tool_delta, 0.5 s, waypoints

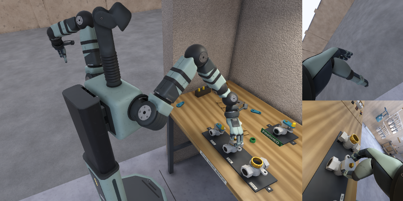R 353 726 654, 0 100 0, 8 0 -100, 36, tips 15 15 104, 20 63 105, 6 64 105, -9 36 47. L -599 491 1215, -2 100 2, 41 2 -91, 81, tips 13 10 103, 18 -89 104, 3 -89 105, -11 -90 102. Base. Camera 810, -4 58 81, 100 7 0

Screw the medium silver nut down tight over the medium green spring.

R498502499500500612485t501539484i497480494m498481493r500500500 L499501500500500500500 B500500500
